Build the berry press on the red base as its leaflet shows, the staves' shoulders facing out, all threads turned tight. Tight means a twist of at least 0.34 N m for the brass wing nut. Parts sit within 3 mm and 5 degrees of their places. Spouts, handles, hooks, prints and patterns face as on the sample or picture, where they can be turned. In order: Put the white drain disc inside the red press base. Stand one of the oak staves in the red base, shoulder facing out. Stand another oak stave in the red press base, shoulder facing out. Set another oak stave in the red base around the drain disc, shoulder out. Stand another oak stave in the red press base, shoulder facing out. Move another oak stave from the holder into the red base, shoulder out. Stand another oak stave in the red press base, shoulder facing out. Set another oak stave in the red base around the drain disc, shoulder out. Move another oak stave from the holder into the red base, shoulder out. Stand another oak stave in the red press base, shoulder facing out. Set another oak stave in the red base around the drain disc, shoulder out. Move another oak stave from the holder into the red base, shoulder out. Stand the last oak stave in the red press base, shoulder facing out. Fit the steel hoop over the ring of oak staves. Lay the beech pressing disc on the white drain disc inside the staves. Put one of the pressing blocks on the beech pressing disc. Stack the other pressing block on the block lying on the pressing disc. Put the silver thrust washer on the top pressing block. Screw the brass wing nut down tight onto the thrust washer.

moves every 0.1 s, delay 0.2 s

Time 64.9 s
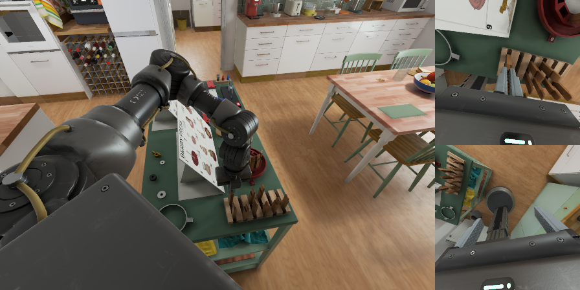C546 R581565251500600500578500438110e625498206 L509655340501600500598499518005e463560369 E538546

L502443503e496445495
L509451514e497454493
L518464527500500501500
L526479539
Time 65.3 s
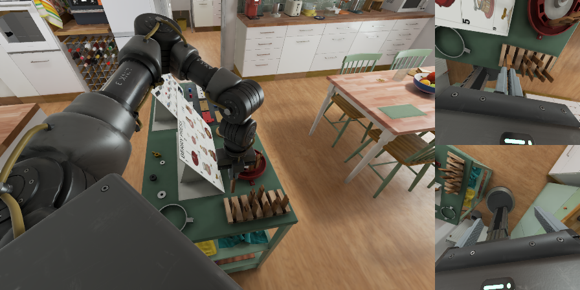C546 R581566251500600500578500438110e625498207 L510633341501600500598499518005e462541369 E538546

L530492545
L531498548
L531499547
L530499547e527501494
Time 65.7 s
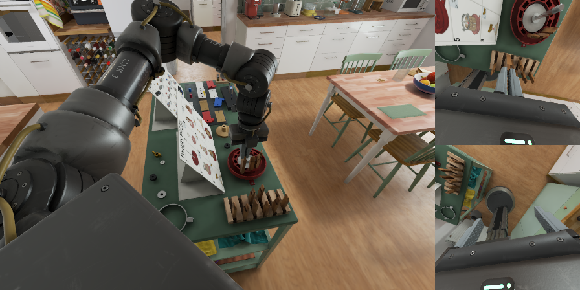C546 R581565251500600500578500438110e625498207 L519625355500600500598500518005e464534367 E538546

L530498547e532499491
L530498547
L530500545
L526509540
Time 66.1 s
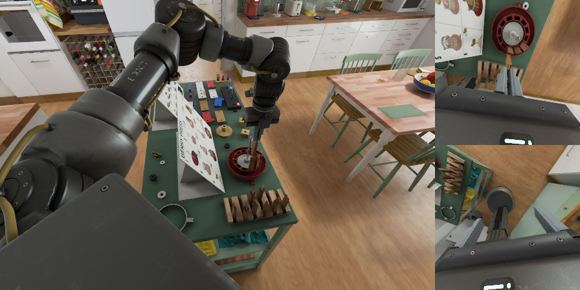C546 R581565251500600500578500438110e625498206 L533624377500600499598500518005e475534364 E538546

L521520533
L512532519
L504539507
L499541501
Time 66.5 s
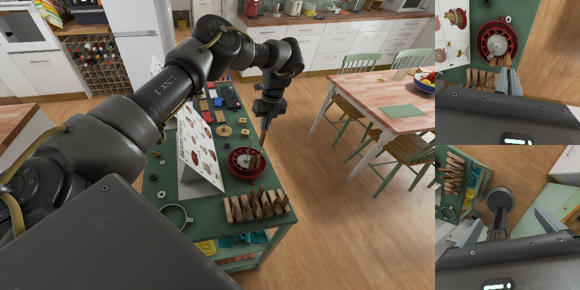C546 R581565251500600500578500438110e625498206 L543629393500600500598500518005e493540358 E538546

L498538500
L499529500
L500518500
L501508499
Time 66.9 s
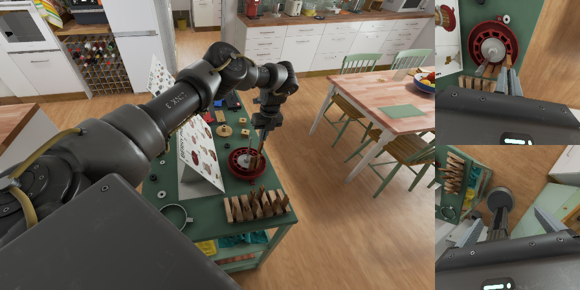C546 R581565251500600500578500438110e625498206 L544645393500600500598500518005e497552357 E538546

hold
hold
L499500500
hold
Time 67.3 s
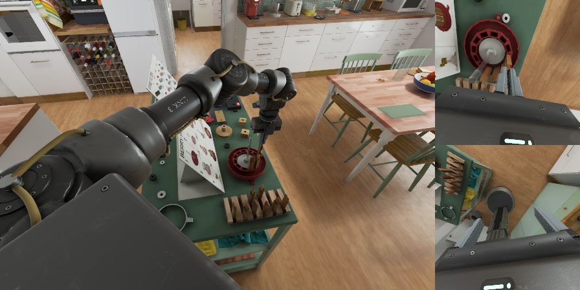C546 R581565251500600500578500438110e625498206 L544648393500600500598500518005e497556357 E538546

hold
L502502499
L503503498
L502505498
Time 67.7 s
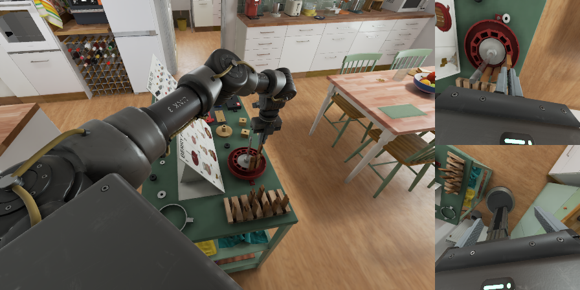C546 R581565251500600500578500438110e625498206 L544648393500600500598500518005e498556357 E538546

L500506500
L499508500
L500508500
L500510500
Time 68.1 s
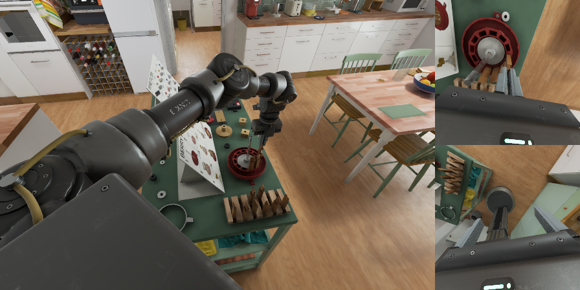C546 R581565251500600500578500438110e625498207 L544651393500600500598500518005e499558356 E538546

L500511500
L500509500
L500505500
hold
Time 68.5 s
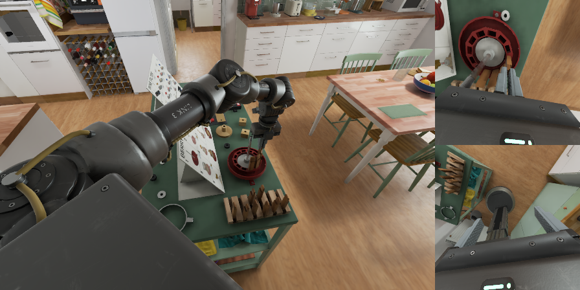C546 R581565251500600500578500438110e625498206 L544655393500600500598500518005e500561355 E538546

hold
L500500500500500500523
hold
hold
hold
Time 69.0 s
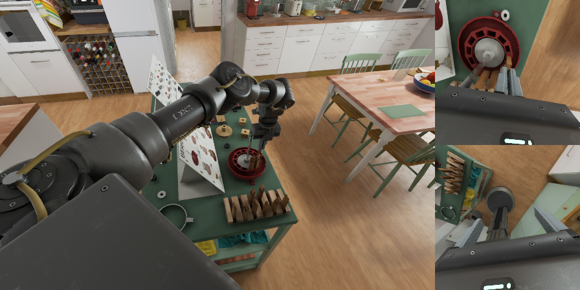C546 R581565251500600500578500438110e625498206 L544656393500600500598500518005e500562355 E538546

L499498500
L499490500
L499481498
L497476487
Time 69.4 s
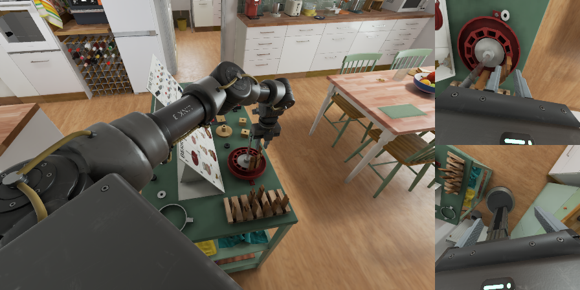C546 R581565251500600500578500438110e625498206 L544656393500600500598500518028e500562355 E538546

L494478473
L491486459
L489495448
L487501443
